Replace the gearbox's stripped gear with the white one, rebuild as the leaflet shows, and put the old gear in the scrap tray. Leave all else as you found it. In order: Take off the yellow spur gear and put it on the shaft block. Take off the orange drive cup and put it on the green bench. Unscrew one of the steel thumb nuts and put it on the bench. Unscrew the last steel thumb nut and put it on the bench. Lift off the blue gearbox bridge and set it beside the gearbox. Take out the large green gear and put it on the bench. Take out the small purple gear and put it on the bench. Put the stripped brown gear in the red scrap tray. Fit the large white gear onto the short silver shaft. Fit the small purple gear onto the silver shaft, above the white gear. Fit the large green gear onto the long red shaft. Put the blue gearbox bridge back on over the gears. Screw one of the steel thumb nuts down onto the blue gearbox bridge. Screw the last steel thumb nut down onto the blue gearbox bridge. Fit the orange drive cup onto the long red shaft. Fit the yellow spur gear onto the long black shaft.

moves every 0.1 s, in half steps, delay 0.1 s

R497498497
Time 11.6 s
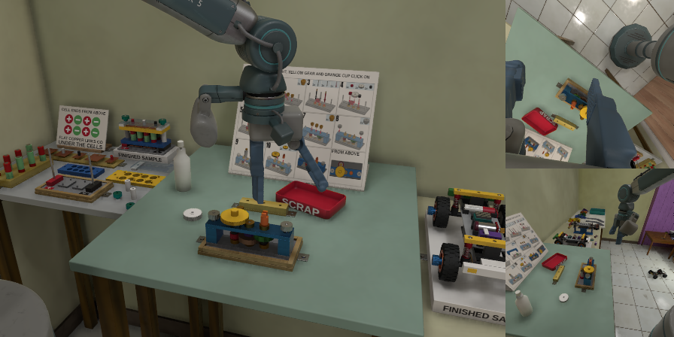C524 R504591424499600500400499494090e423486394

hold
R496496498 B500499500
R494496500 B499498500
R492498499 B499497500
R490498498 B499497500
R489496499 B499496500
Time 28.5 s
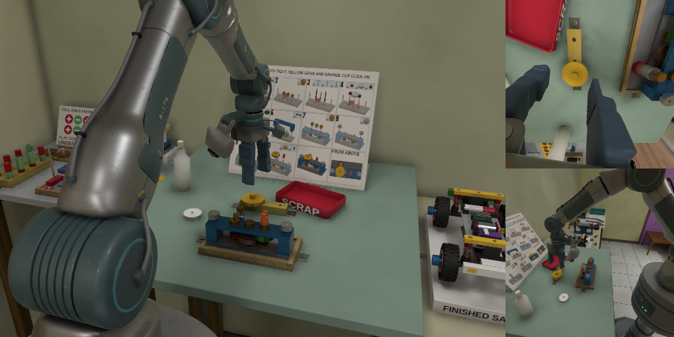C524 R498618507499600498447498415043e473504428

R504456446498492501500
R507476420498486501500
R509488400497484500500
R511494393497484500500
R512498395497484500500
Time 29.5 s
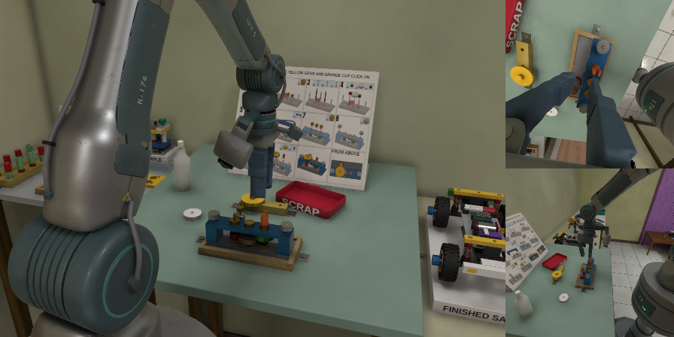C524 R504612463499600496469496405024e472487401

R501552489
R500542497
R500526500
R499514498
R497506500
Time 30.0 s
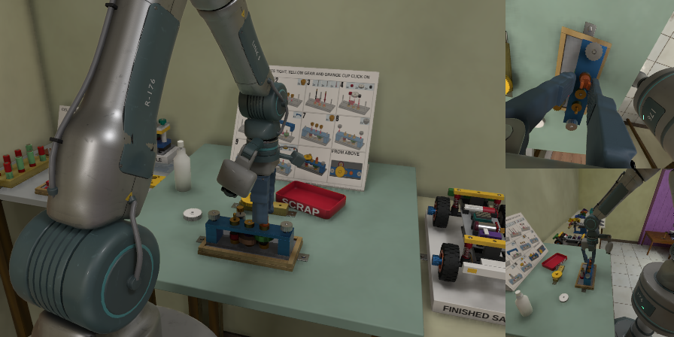C524 R504624461499600495470495405024e475490406

hold
hold
R497498497500500500488
R499498498
hold
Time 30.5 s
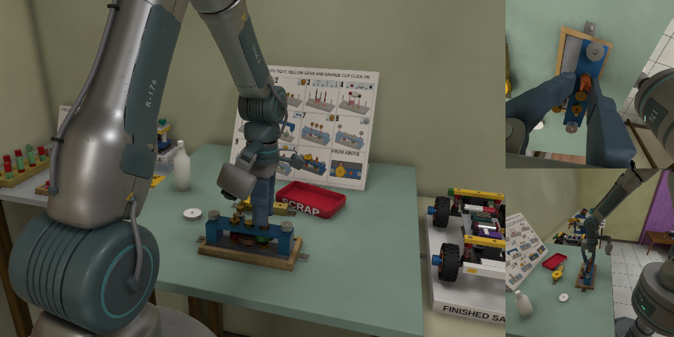C524 R504625461499600495470495405016e475490406

hold
R499498498500500500492
hold
hold
hold
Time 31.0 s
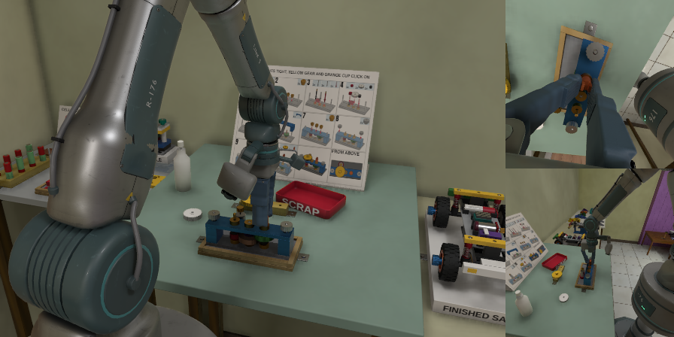C524 R504625461498600494470494405015e475490407

R499494498
R499492498
R499490498
R497492497
R497494497
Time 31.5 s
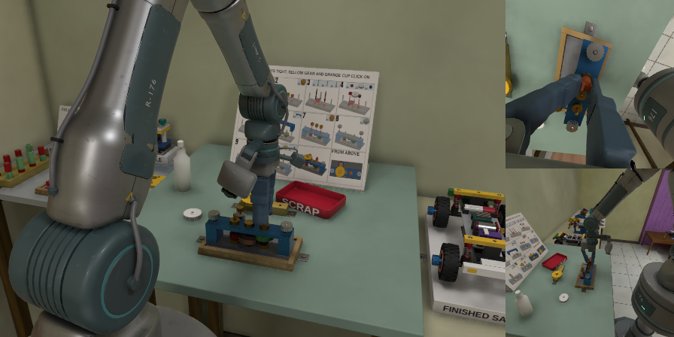C524 R504624461498600495470495405015e475490406

hold
hold
R497480497
R498464494
R489454481
R479456460500500500508
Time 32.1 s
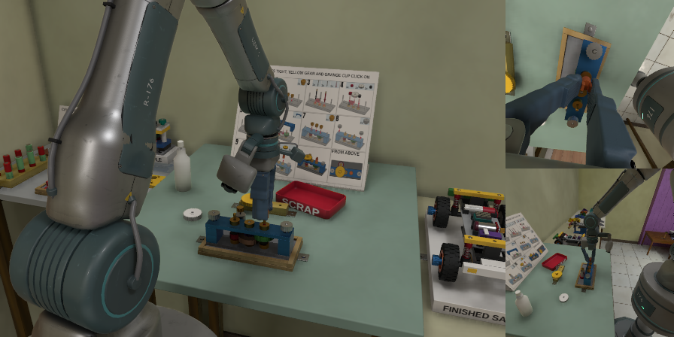C524 R504619461499600495470495405015e473487401

R465472435
R458492420
R463516429
R474538451
R488568476
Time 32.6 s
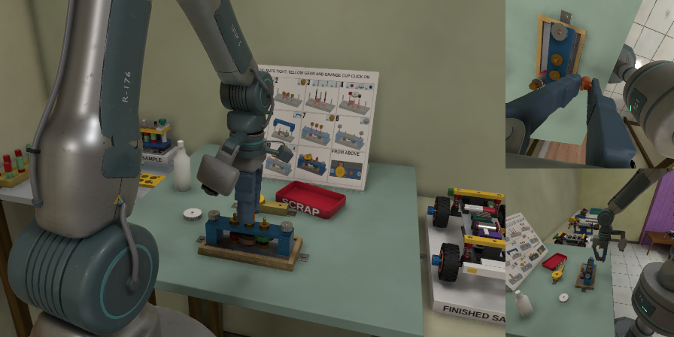C524 R496617444499600495470495405015e467482391

R496586493
R499594498
R499588498
R497566497
R499542496
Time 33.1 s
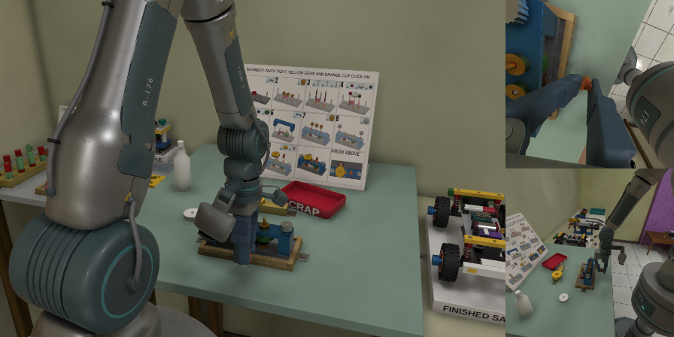C524 R495640443498600494470494405015e476491408

R497522497
R497512497
hold
hold
R499500498500500500510
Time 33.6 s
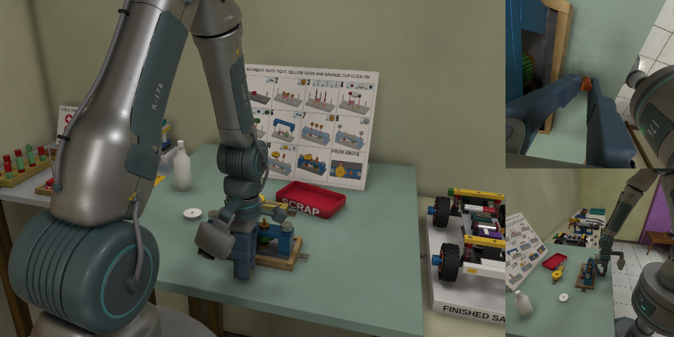C524 R495645443499600495470495405015e478493411

R499500498500500500509
hold
hold
R499496498
R496480495
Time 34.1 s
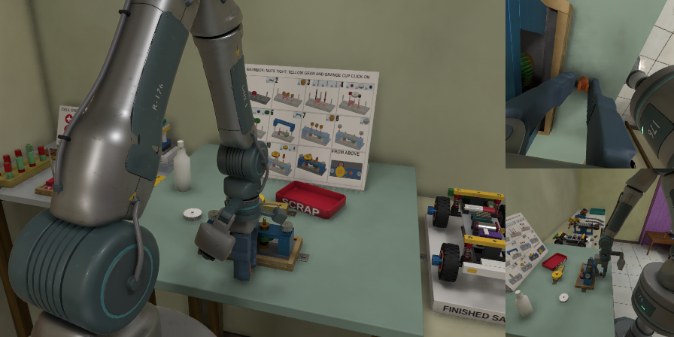C524 R495645443499600495470495405025e478493411

R498460494
R498430494
R497408497500500500506
R497400497
R500406500
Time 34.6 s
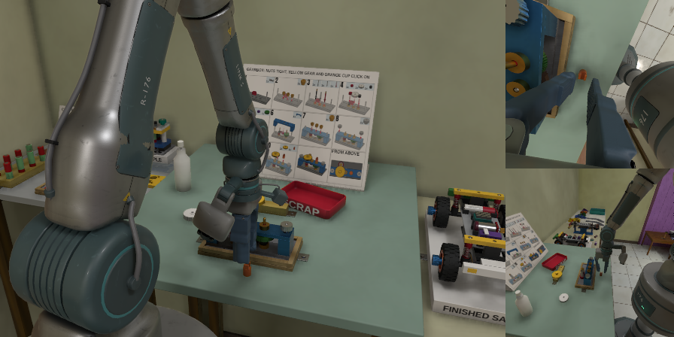C524 R495629442499600495470495405026e470484396

R515424508500502500500
R533444519502506499500
R556468534503512500500
R576486545504516499500
R580504547506516498500
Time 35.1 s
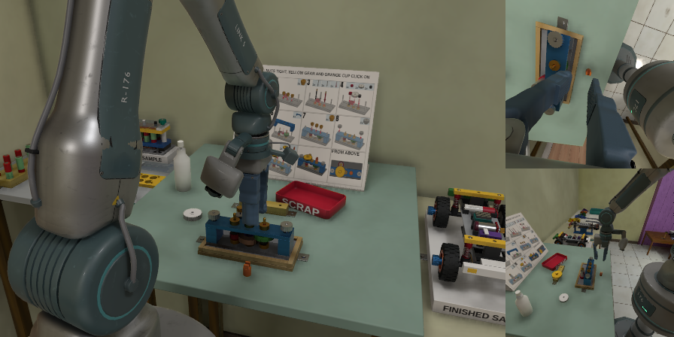C524 R503614448499600497464497407031e471483392

R567520540505514496500
R539540524503510497500
R518552511
R504548502
R500536497
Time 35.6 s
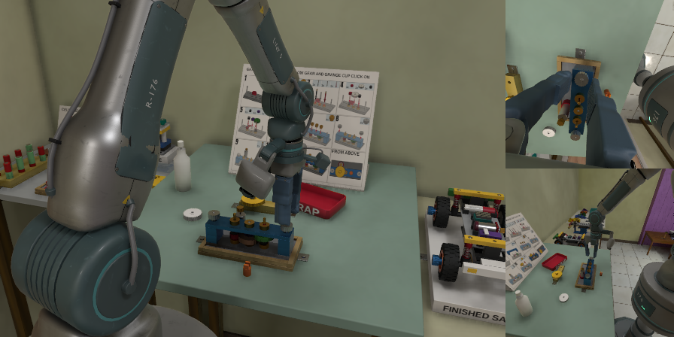C524 R516623456499600499456499410031e480490403

R497522497502500499500
R497512497
R497504497
hold
hold
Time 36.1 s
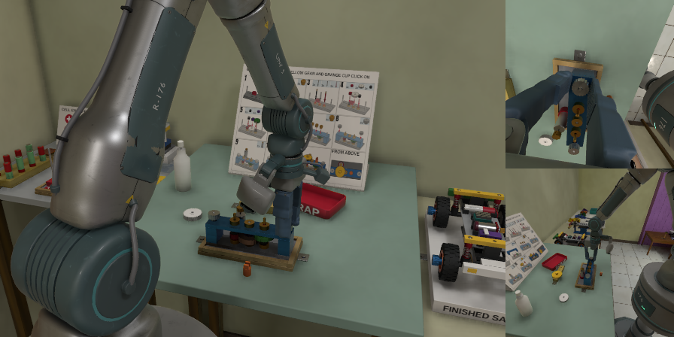C524 R516628456500600500456500410031e481491404

hold
hold
R497498500500500500492
R498496501500500500486
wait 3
R499496498502498499491
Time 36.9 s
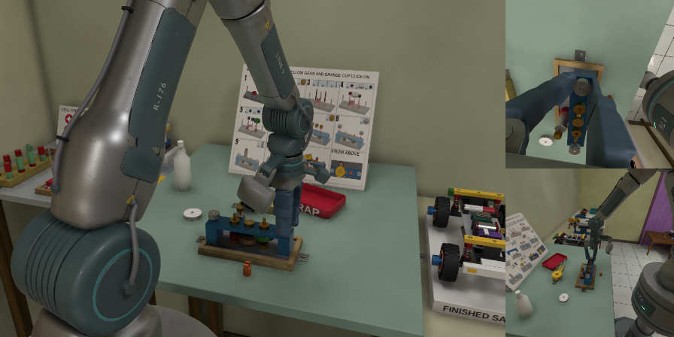C524 R516628456500600499456499410024e482491405

R499496498502484499500
R500496497502468499500
R502496496502460499500
R502496496502462499510
R500496497502478499504
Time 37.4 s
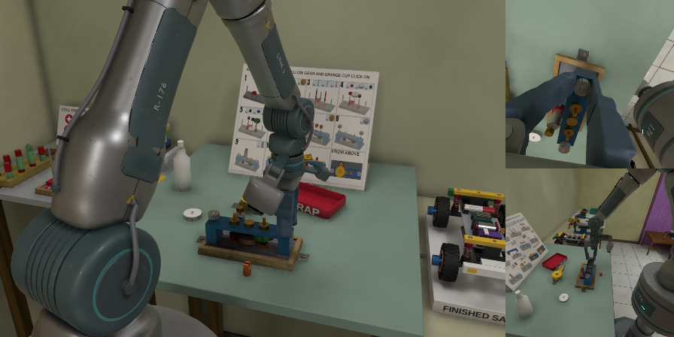C524 R517628456500600499477499403024e482491405

hold
R497496500502506499500
R500496503502514499500
R510496499500518500500
R519496494500518500500
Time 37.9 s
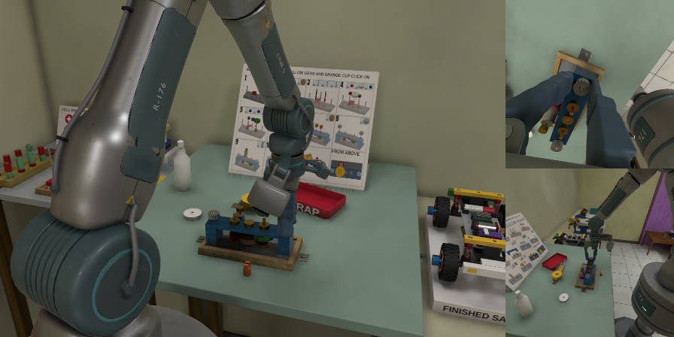C524 R517628456500600500477500403028e482491405

R515496487502512499500
R500498484
R471498494
R451498508
R462496514
